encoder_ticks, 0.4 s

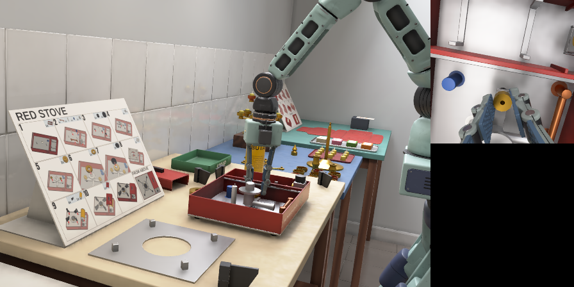R joints -35 36 -21 113 23 34 61, 462 136 881, 1 1 -100, -89 -45 -1, 26. Torso joints 385. Base. Camera 110 1331 1236, 37 -91 -19, -92 -39 8
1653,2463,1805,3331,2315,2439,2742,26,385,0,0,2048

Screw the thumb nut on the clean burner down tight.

1522,2507,1645,3333,2480,2487,3238,14,385,0,0,2048
